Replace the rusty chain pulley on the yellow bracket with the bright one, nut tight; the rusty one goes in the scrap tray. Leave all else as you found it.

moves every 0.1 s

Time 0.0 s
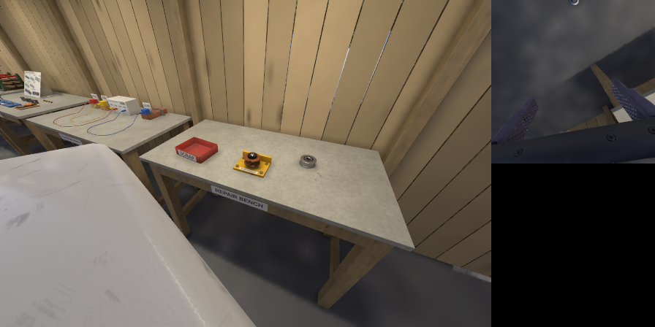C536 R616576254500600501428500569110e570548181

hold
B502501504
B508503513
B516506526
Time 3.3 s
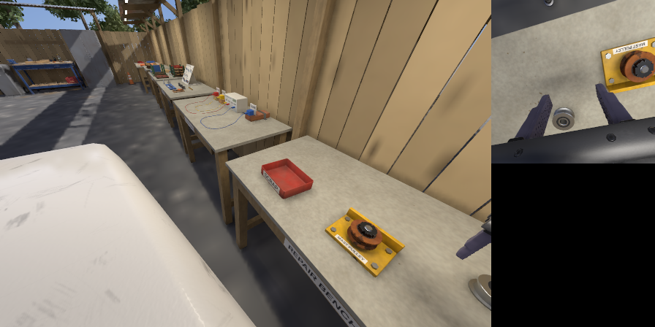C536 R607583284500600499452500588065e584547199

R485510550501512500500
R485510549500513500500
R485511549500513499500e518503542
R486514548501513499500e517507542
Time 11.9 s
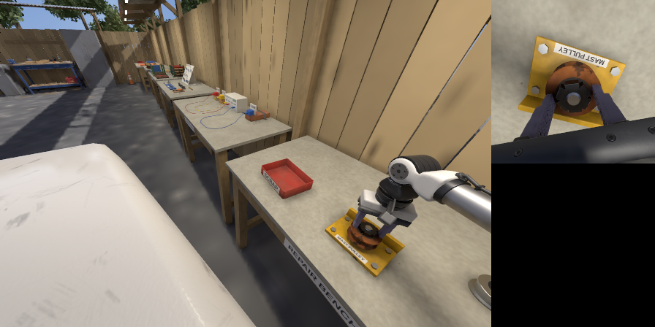C536 R594616324500600500418500557056e598555233

R500500500500556499500
R500500500500556499500e501502499
R499500500500556500500
R500500500501555500500e500501499
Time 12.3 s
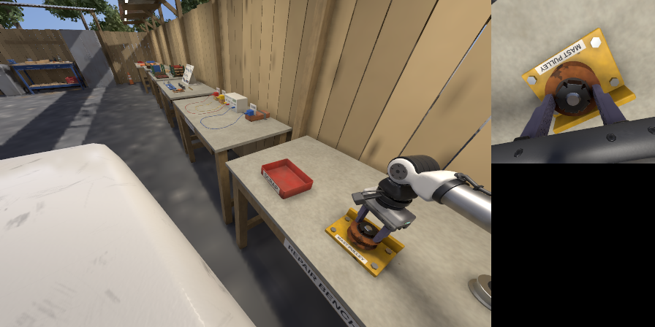C536 R593617324500600500486500599056e598555233

R500500500500555499500e500501499
R500500500500553500500
R500500500500547500500
R500500500500529500500e500500499
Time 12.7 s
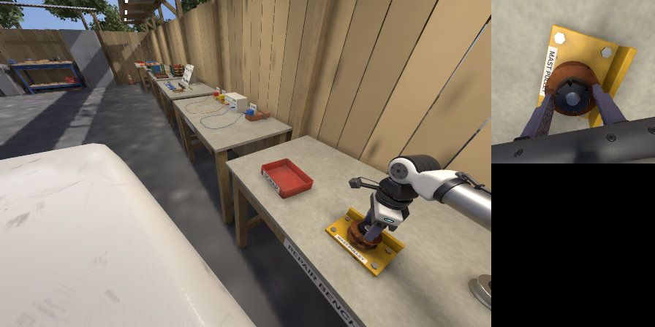C536 R594616324500600500554500584056e598554233

hold
hold
R500500500500500500460
R500500500500500500460
R500500500500500500460
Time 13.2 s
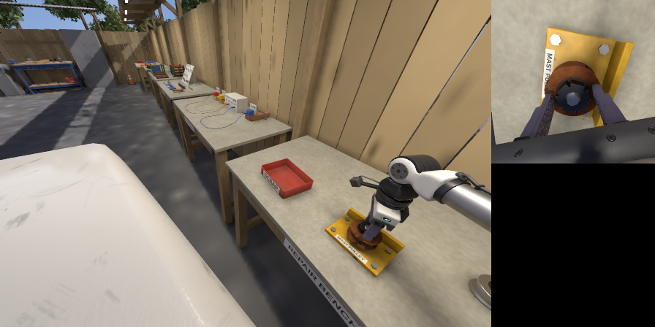C536 R594616324500600500558500582056e598555233

hold
R500500500500500500460
R500500500500500500490
R500500500500500500490
R500500500500500500490
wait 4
R500500500500480500500
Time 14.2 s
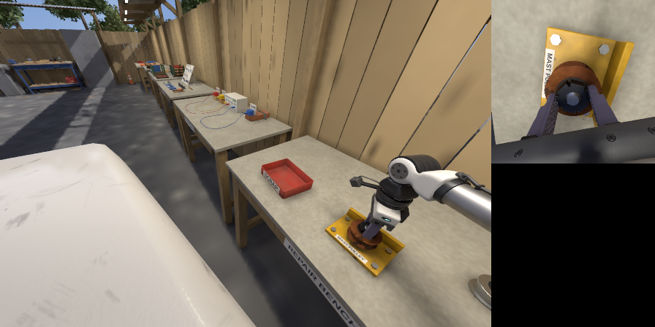C536 R594616324500600500558500582044e598555233

R500499500500460500500
R500499500500449500500e504513500
R500499500500446500500
R500499500500444500500e503511500
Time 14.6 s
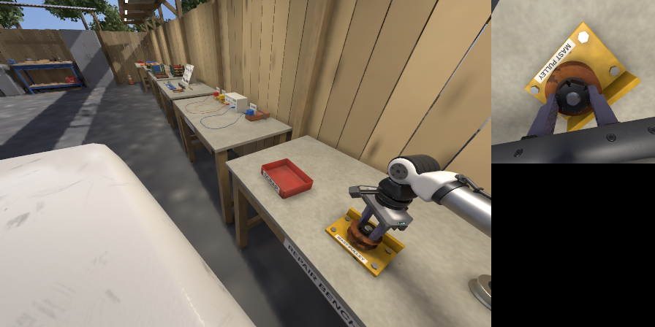C536 R594616323500600500493500600044e600561233

R500499500500444501500
R500499500500444501500
R500499500500444501500e503513501
R500499500500445501500
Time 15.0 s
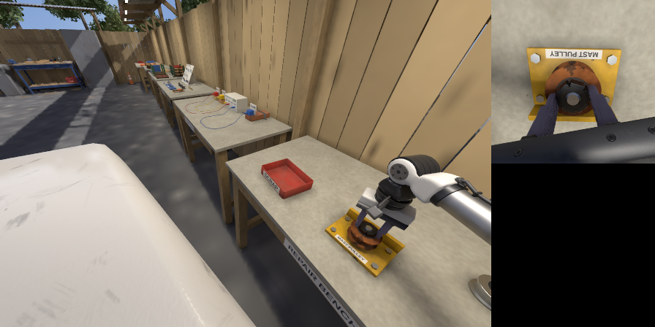C536 R594617324501600500422500563044e601566233

R500499500499445501500e502510502
R500499500499444501500
R500499500499444501500e501507502
R500499500499444501500
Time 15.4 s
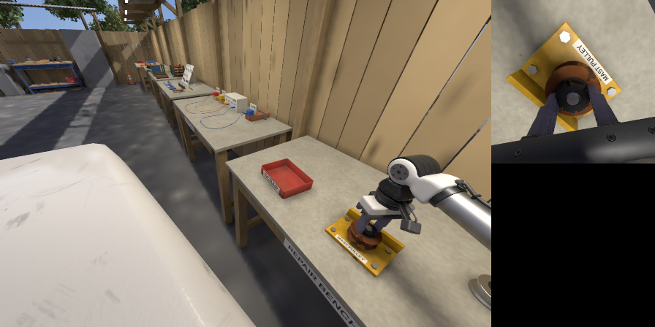C536 R593616324500600501401501486044e602571234

R500499500499444501500e501507503
R500499500499444500500
R500499500499444500500e501504501
R501499500499444500500e499490500
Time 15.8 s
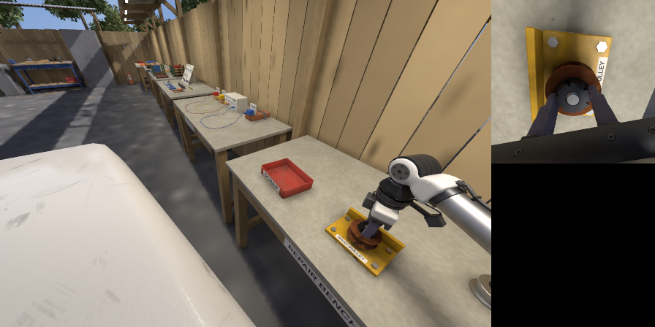C536 R593616324500600501443501418044e602574234

R501499500499444500500e499490501
R501499500499445500500
R501499500499445500500e501507504
R501499500499444500500e500500504
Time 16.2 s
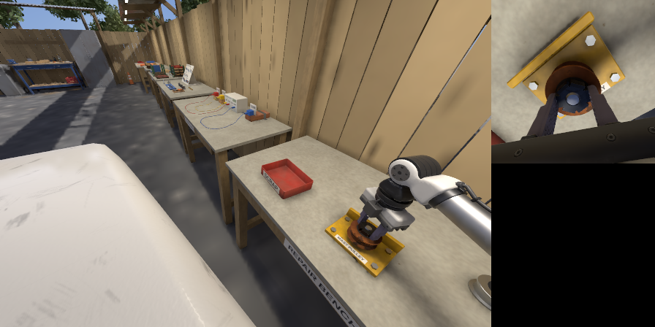C536 R593616323500600501521501402044e602574234

R501499500499444500500e499490500
R501499500499444500500e499491501
R501499501499445499500
R501499501499447499500e501506504
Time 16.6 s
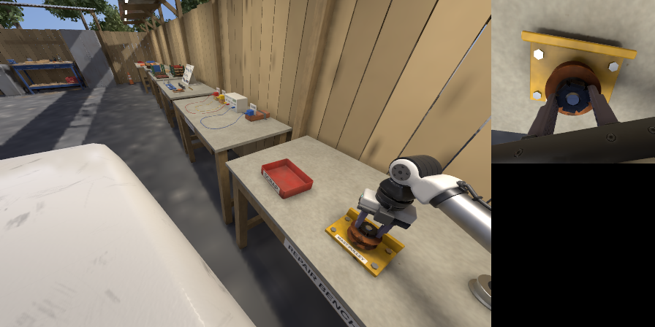C536 R593616323499600501586501449044e602573234

R501499501499453499512
R501499501499471499500
hold
hold
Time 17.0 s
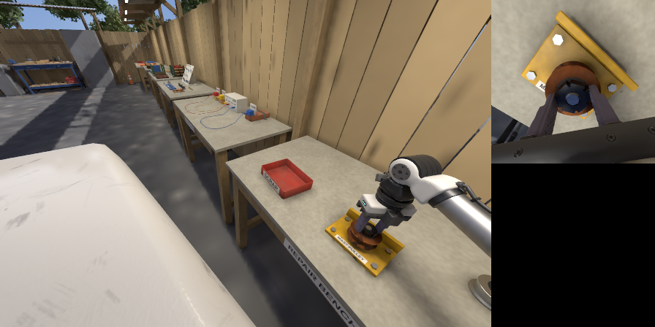C536 R594616324500600501600500491054e602576235

hold
R499501500500500500500
R499501500500503500500e500497498
R500500500500519500500e499492500
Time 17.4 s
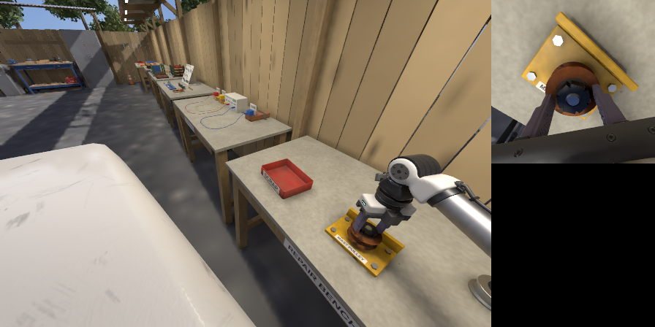C536 R593617324500600500599500490056e602575235

R500500499500538500500
R500500499500550500500e499494497
R500499500500554500500
R500500500500555499500e498488499
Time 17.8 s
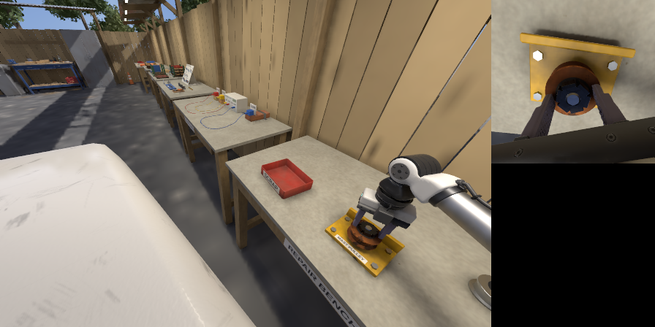C536 R594616324500600500572500431056e602572234

R500500500500556499500
R500500500500556500500e498488498
R500500500500556500500
R500500500500556500500e498488498
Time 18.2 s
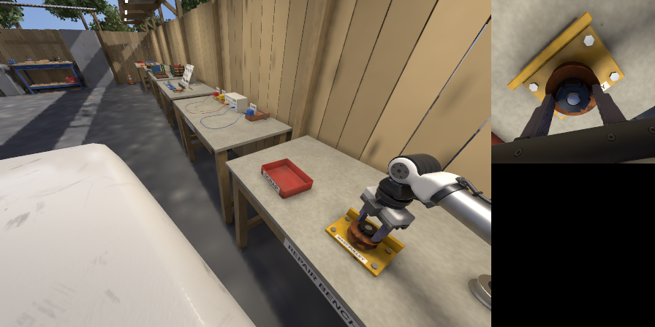C536 R594616324500600500498500400056e601567234

R500500500500556500500
R500500500500555499500e497487498
R500500500500555499500
R500500500500556500500e496485499
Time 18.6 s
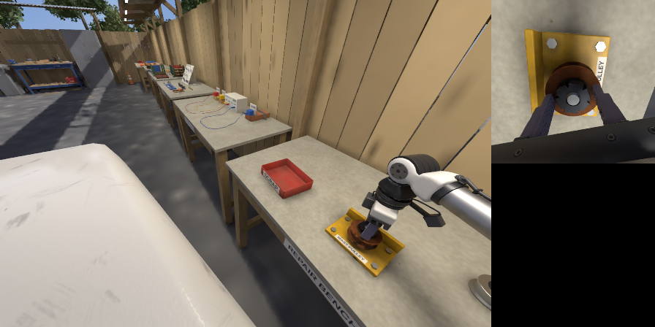C536 R593616324500600500426500433056e600562233

R500500500501556500500
R500500500500556499500e496485499
R500500500500556500500e495484500
R500499500500555500500e498494500
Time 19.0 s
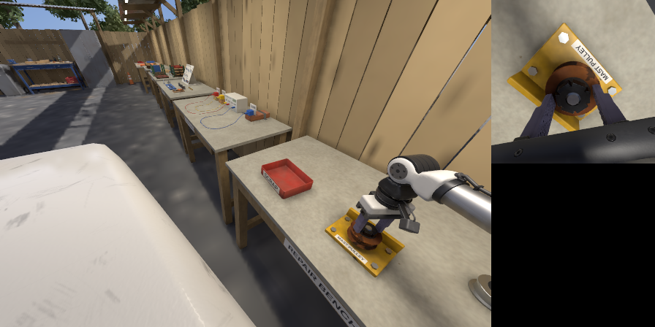C536 R593616324500600500400500509056e598555233

R500500500500555500500e501502499
R500500500501556500500
R500500500500556499500e499497500
R500500500500556499500e500501500
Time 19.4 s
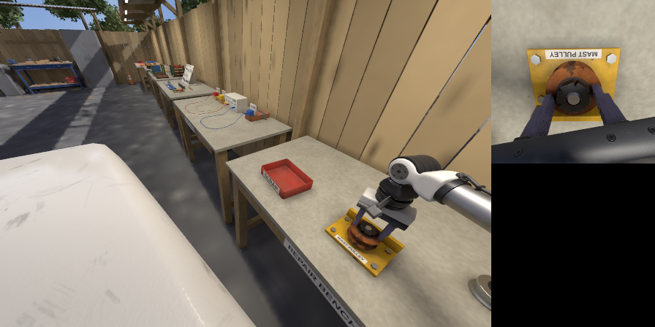C536 R594616324500600500439500579056e598555233

R500500501500556500500
R500500500500556500500e501503500
R500500500500555500500
R500500500501552500500
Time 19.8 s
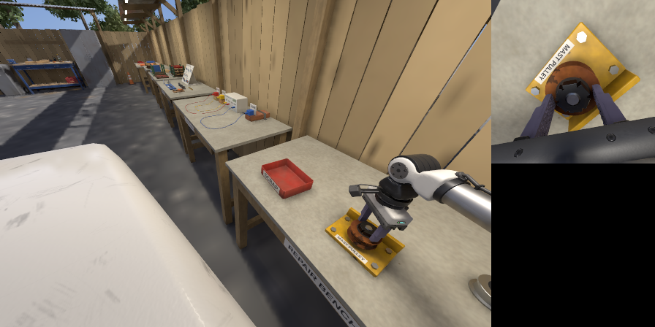C536 R593616324500600500516500599056e598555233

R500500500500546499500e501503499
R500500500500529499500
R500500500500511500500
hold
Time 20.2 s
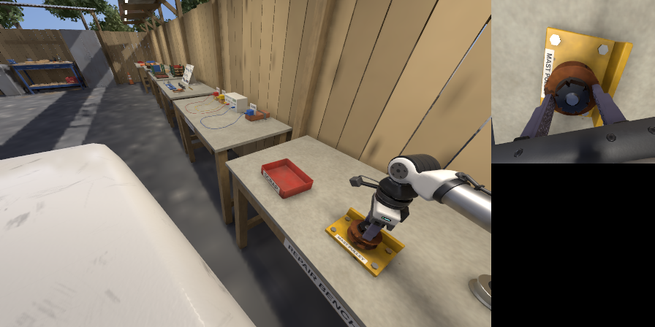C536 R594616324500600500558500582056e598556233

R500500500500500500460
R500500500500499500460
R500500500500499500460
hold
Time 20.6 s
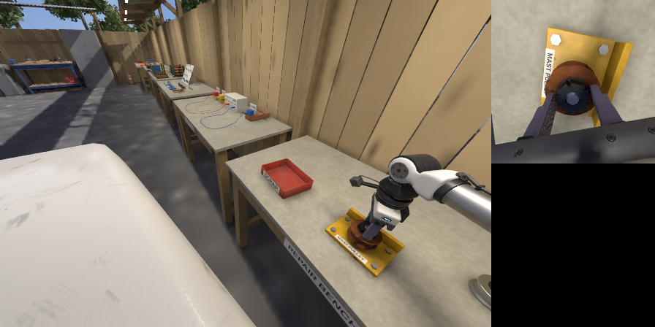C536 R594616324500600500557500582045e598556233

R500500500500500500460
R500500500500500500490
R500500500500500500490
R500500500500500500490
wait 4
R500500500500481500500
R500500500500460500500
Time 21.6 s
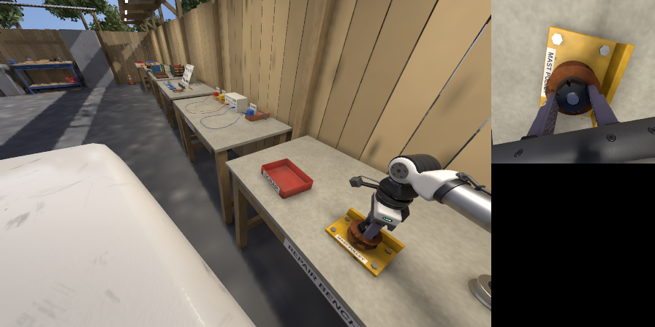C536 R594616324500600500548500588044e599557233

R500500500500449500500
R500500500500446501500e504514501
R500500500500445501500
R500500500500444501500e503513502
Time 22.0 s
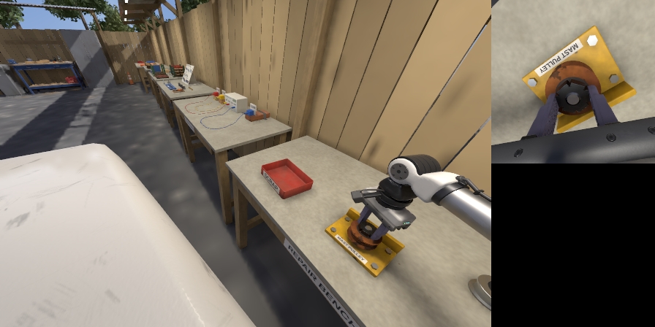C536 R594616324500600500473500596044e600564233

R500500500499444501500
R500500500499444501500e502510502
R500500500499445501500
R500500500499445501500
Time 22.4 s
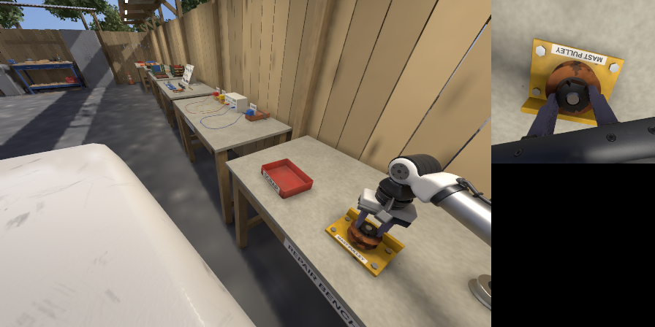C536 R594616324500600501411500546044e601569234

R500500500499444500500e502510502
R500500500499444500500
R500500500499444500500e501507503
R500500500499444500500
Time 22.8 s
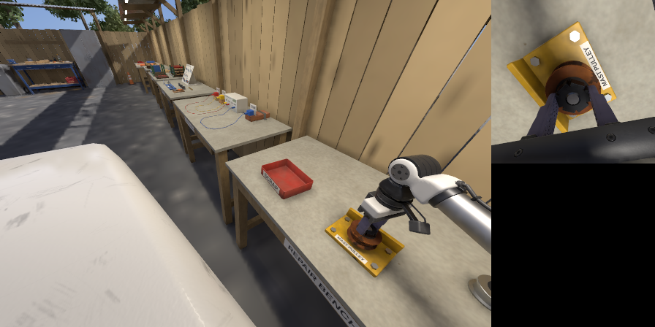C536 R593616324500600501406501466044e602573234

R500500500499444500500e500497502
R501500500499444500500e499489499
R501500500499444500500
R501500500499444500500e500502504
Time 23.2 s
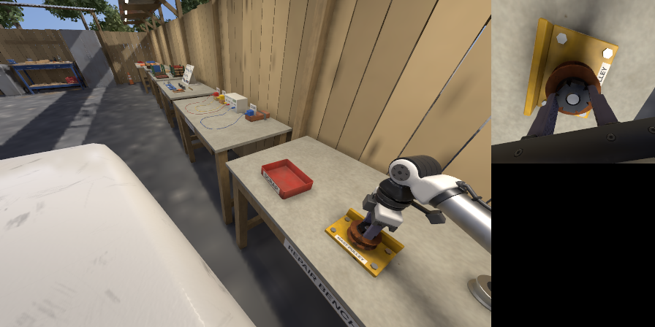C536 R594616324500600501461501408044e602573234

R501500500499444500500
R501500500499444499500e499492501
R501500500499444499500e499490501
R501500500499445499500e500498501
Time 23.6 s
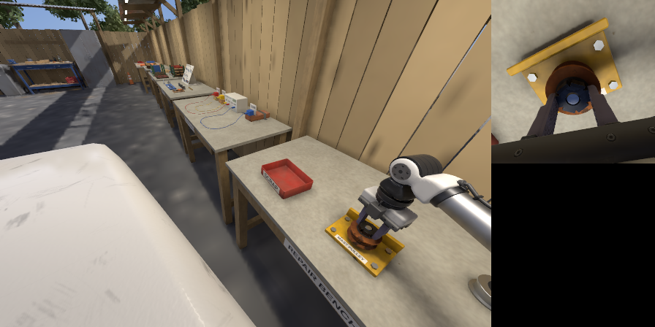C536 R593616324499600501541501409044e602572234

R501500500499445499500e501505502
R501500501499445499500
R501500501499447499500e501506502
R501500501500453499512
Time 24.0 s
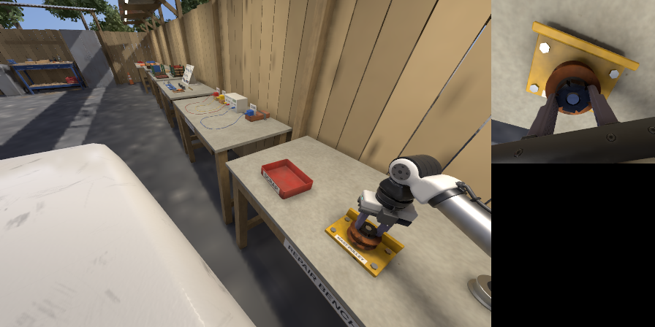C536 R593616324499600500594501466044e602576235

R500500501500471499500
R500500501500489499500
hold
hold
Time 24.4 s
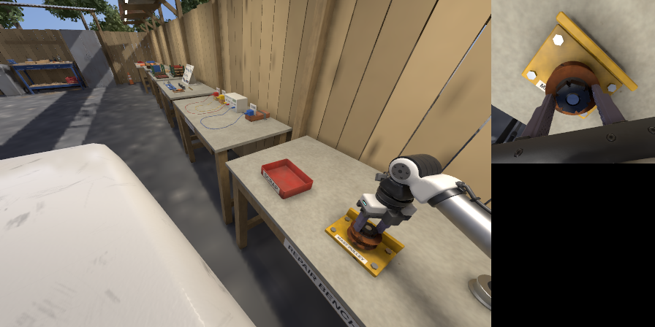C536 R594616324500600500600500492056e602577235

R500500500
R500500500500503500500
R500500500500520500500e499493500
R500500500500538500500
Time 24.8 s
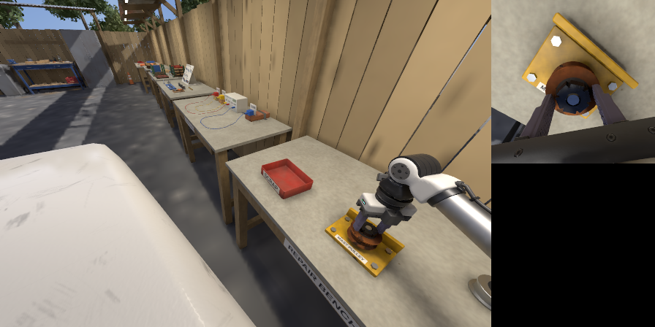C536 R593616324500600500598500480056e602575235

R500500500500550500500e499491499
R500500500500554500500
R500500499500555499500e499491498
R500500500500556500500e499491498
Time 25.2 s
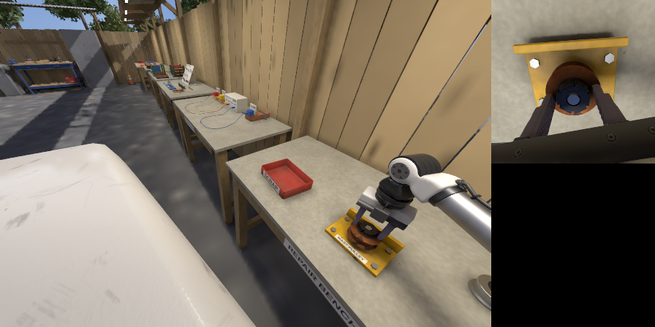C536 R593616324500600500557500418056e602572234

R500500500500556500500
R500500500500556500500e498489498
R500500500500556499500
R500499499500556499500e497486498
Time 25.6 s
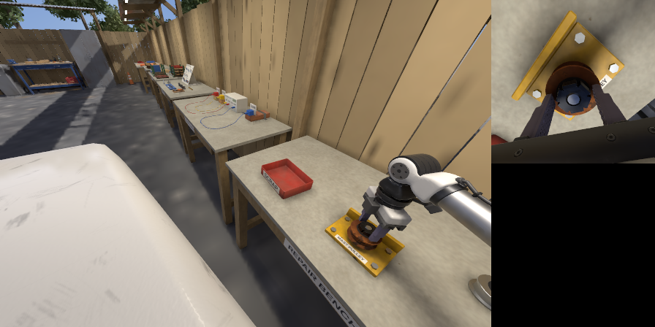C536 R594616324500600500478500403056e601568234

R500500500500555500500
R501500500500555500500e497487498
R500500500500556500500
R500500500500556499500e497486498
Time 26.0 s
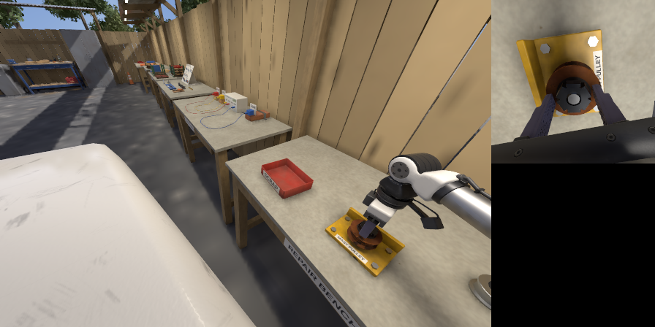C536 R594615324500600500414500450056e600562233

R500500500501556500500
R500500500500556500500e496485499
R500501500500556500500
R500500500500555499500e494482500
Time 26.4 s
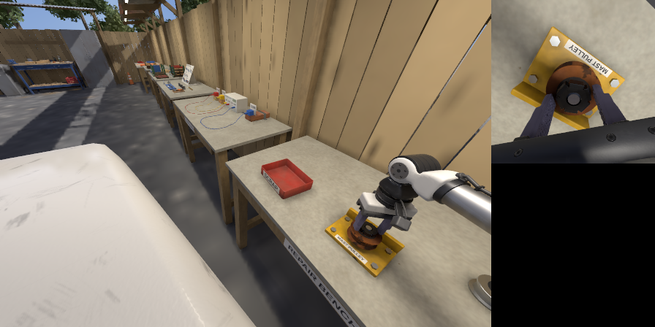C536 R594616324500600500404500530056e598557233

R500500500500555500500e499497499
R500499500500556500500
R500500500501556500500
R500500500500556499500e501503499
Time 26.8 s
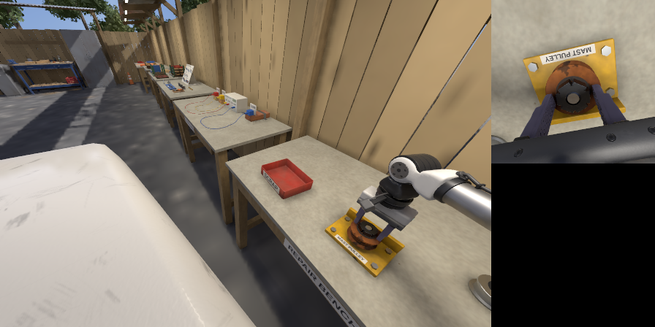C536 R594616324500600500456500590056e598554233

R499500500500556499500
R500500501500555500500e501502500
R500500500500552500500e501503499
R500500500500546500500
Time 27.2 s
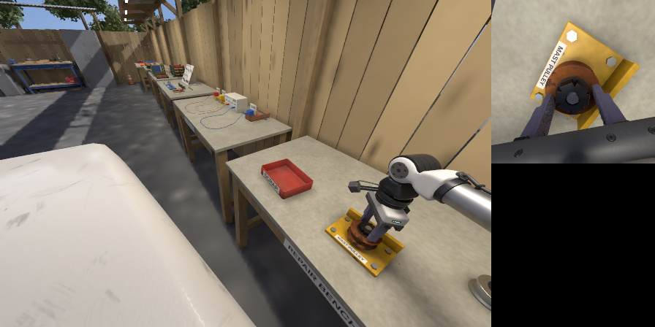C536 R594616324500600500534500594056e598556233

R500500500500529500500
hold
hold
R500500500500500500460
R500500500500500500460
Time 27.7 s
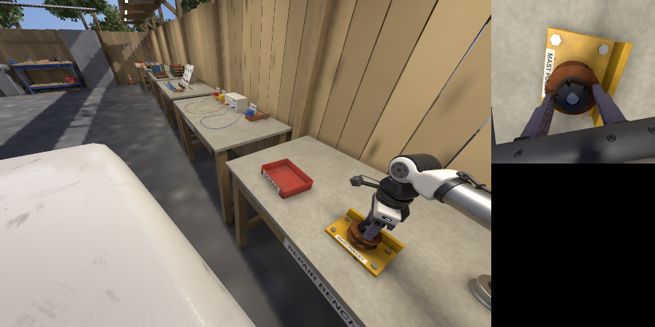C536 R594616324500600500557500582056e598555233

R500500500500500500460
hold
R500500500500500499460
R500500500500500499490
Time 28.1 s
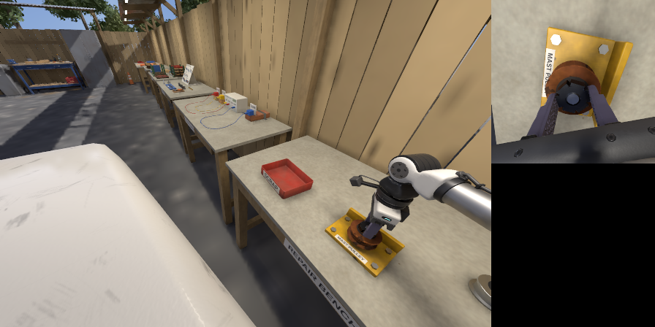C536 R593616324500600500557500582044e598555233

R500500500500500500490
R500500500501500500490
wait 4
R500500500500480500500
R500500500500460500500e503510499
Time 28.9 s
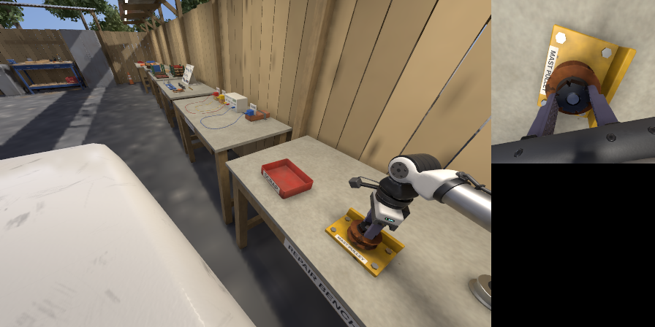C536 R593616324500600500540500591044e598556233

R500500500500449500500
R500500500500446501500e504514500
R500500500500445501500
R500500500500444501500e503512501
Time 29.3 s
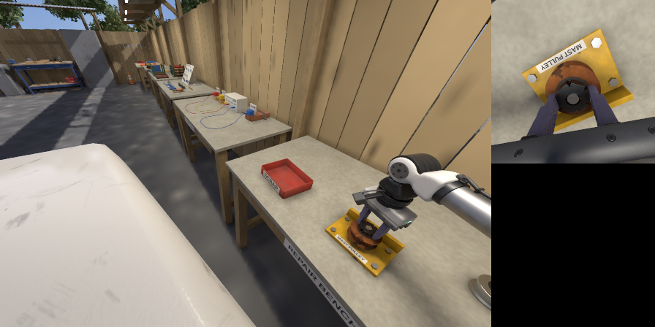C536 R594616324501600500463500593044e600561233

R500500500500444501500
R500500500499444501500
R500500500499444501500e503512502
R500500500499444501500
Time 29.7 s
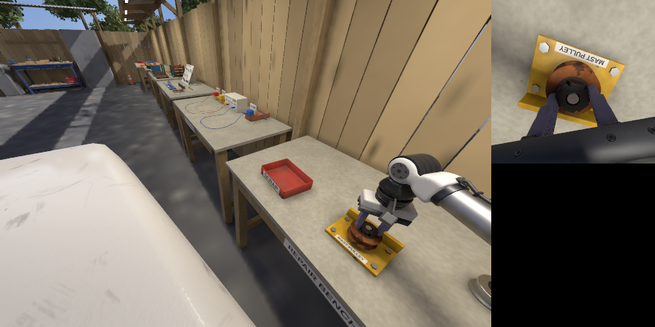C536 R593616324501600501407500536044e601567233

R500500500499445501500e502510502
R500500500499445501500
R500500500499444501500e501508504
R500500500499444500500
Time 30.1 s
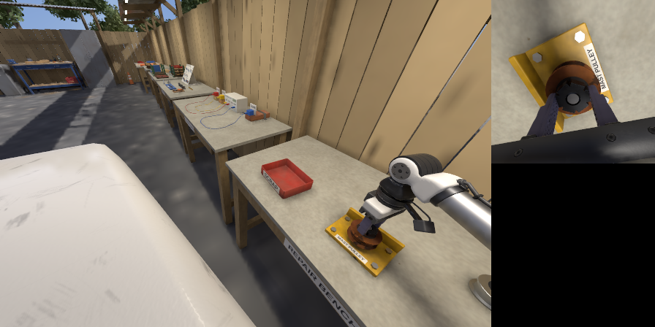C536 R593615324500600501410501456044e602571234

R500500500499444500500
R500500500499444500500e500497502
R500500500498444500500e499488500
R501500500498444500500e499492503
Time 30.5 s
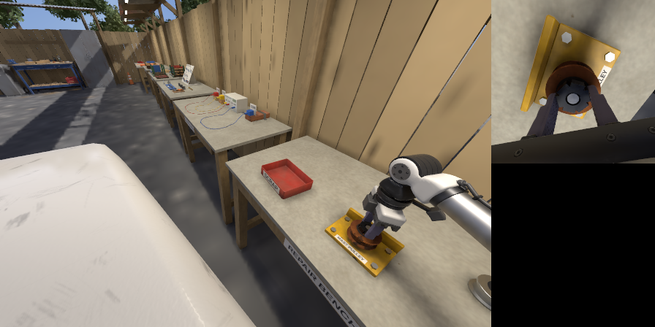C536 R593616324500600501471501404044e602572234

R501500500499444500500
R501500500499444500500e501506504
R501500500499444500500e499491502
R501500500499444499500e499490500
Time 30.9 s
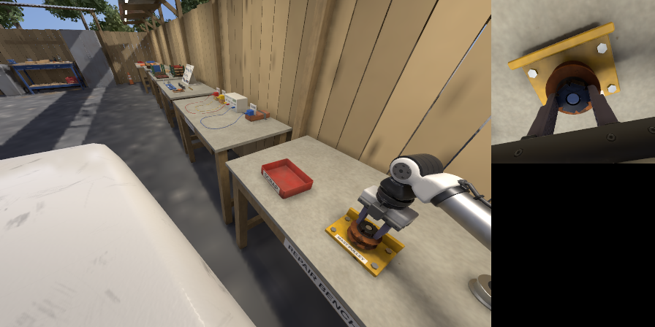C536 R593615324500600501550501414044e602572234

R501500500499445499500
R501500501499445499500e501505504
R500500501499447499500
R500500501499453499512
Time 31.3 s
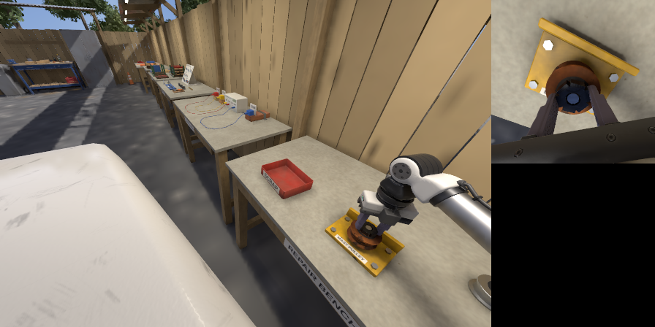C536 R593616324499600501597501474044e602574235

R501500501499471499500e500501503
hold
R500500500
R499500499500503500500
